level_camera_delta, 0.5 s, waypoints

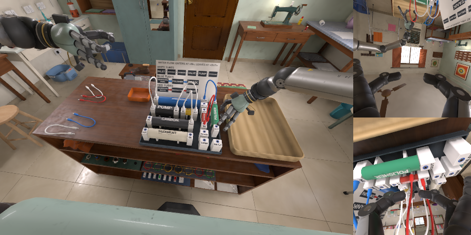R 230 515 453, -61 79 8, -24 -8 -97, 24, tips 0 -22 129, 23 102 129, 0 20 130, -23 102 129. L -194 163 426, 98 16 12, -13 2 99, 42, tips 0 31 129, 23 -103 129, 0 -29 131, -23 -103 129. Base. Head 6 50. Camera 1476, 0 77 63, 100 0 0

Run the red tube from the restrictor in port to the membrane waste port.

R461539512492455507500t500500500i500500500m500500500r500500500 L500501501500500500501t500500500i500500500m500500500r500501501 B500500500
